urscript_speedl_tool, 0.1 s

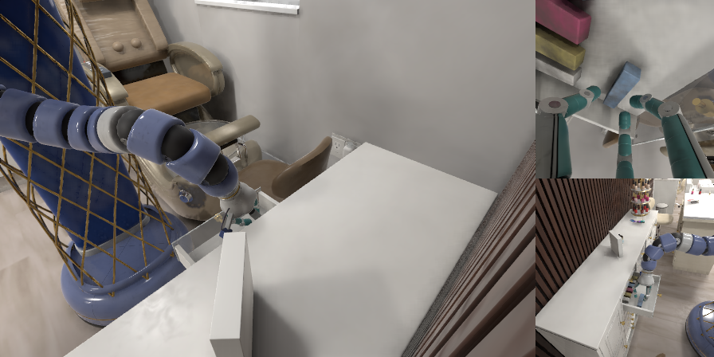R -58 546 524, 29 91 28, -69 0 72, 38, tips 0 -47 147, 15 8 146, -15 9 146. Camera 1217, -2 62 79, 100 4 0

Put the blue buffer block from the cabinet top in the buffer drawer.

speedl(in_tool([-0.071, -0.001, -0.153, 0.00, 0.00, 0.00]), a=5)
rq_move(186)
set_thumb([0.000, 0.000, 0.000])
set_index([0.000, 0.000, 0.000])
set_middle([0.000, 0.000, 0.000])
